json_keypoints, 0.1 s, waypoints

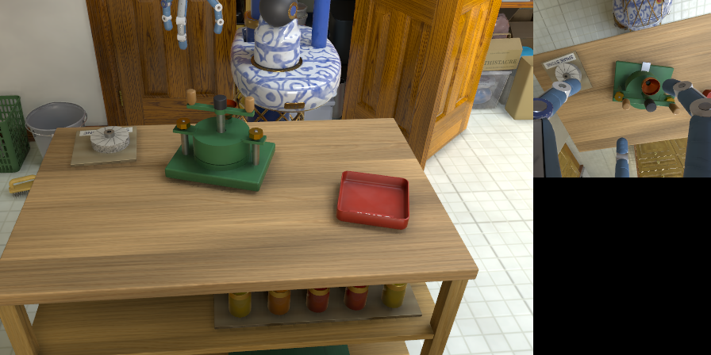R 415 -240 308, 0 0 -100, 66 75 0, 115, tips 0 -67 147, 57 33 147, -57 33 147. Base. Camera 1601 -176 761, -80 8 -59, 8 100 2
{"arm": {"points": [414.8, -240.2, 428.0, 369.8, -291.2, 308.2, 459.2, -189.5, 307.9], "thumb": [0.0, -66.5, 147.0], "index": [56.5, 32.7, 147.1], "middle": [-56.5, 32.6, 147.1]}, "base": [0.0, 0.0, 0.000]}

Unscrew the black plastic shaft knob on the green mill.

{"arm": {"points": [432.3, -229.6, 416.4, 375.4, -238.2, 296.6, 488.4, -220.8, 296.2], "thumb": [0.0, -58.2, 147.0], "index": [44.7, 26.1, 147.0], "middle": [-44.7, 26.0, 147.0]}, "base": [0.4, 0.5, -0.001]}
